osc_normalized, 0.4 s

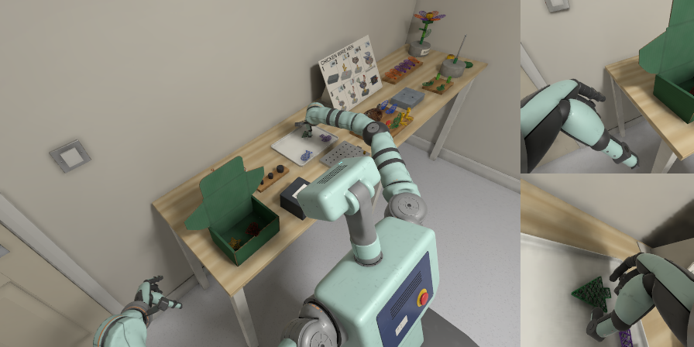R 751 -483 817, 0 0 -100, 74 -67 0, 30, tips 12 10 92, 13 68 92, 5 37 62. L 442 412 974, 0 -57 -82, -100 0 0, 61, tips 13 11 103, 13 -89 104, 5 -37 63. Base. Camera 15 403 1698, 56 -43 -71, -67 -74 -8

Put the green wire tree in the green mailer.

[-0.001, 0.000, -0.088, 0.000, 0.000, 0.000, 0.27, 0.000, 0.000, -0.009, 0.002, 0.004, -0.009, 0.000, 0.000, 0.000, 0.000, 0.000, 0.000, 0.000, 0.000, 0.000, -0.51, 0.000, 0.000, 0.000, 0.000, 0.000, 0.000, 0.000, 0.000, 0.000, 0.000, 0.000, 0.000]
